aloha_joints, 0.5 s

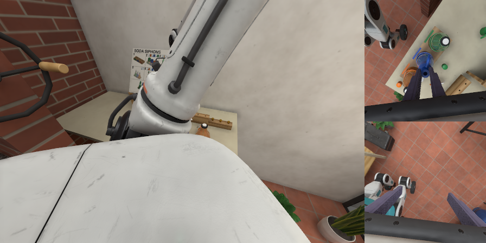R joints 18 109 14 128 -55 102 -138, 264 -353 298, 0 0 -100, 0 -100 0, 128. L joints 147 -1 97 124 39 59 -90, 166 515 235, 0 0 -100, -26 97 0, 21. Torso joints 311. Base. Head 79 38. Camera 86 84 532, 15 77 -62, 98 -19 0
[2.561, -0.020, 1.692, 2.169, 0.685, 1.030, -1.564, 0.17, 0.313, 1.902, 0.246, 2.240, -0.956, 1.786, -2.416, 1.00, 0.311, 0.000, 0.000, 0.000, 1.380, 0.669]

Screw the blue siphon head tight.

[2.756, 0.023, 1.804, 2.178, 0.478, 0.903, -2.438, 0.09, 0.310, 1.907, 0.250, 2.240, -0.952, 1.784, -2.415, 1.00, 0.310, 0.000, 0.000, 0.000, 1.380, 0.669]
